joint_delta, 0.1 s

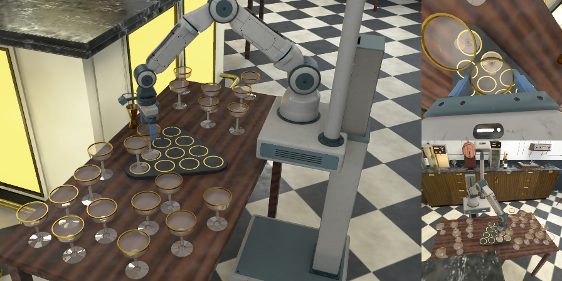R joints -13 46 17 91 -17 45 -8, 577 237 125, 0 1 -100, 70 -71 0, 87. Torso joints 595. Base. Camera -89 1542 1015, 26 -80 -54, -95 -31 1

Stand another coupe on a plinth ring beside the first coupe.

R499503499499499498501495 B500500500
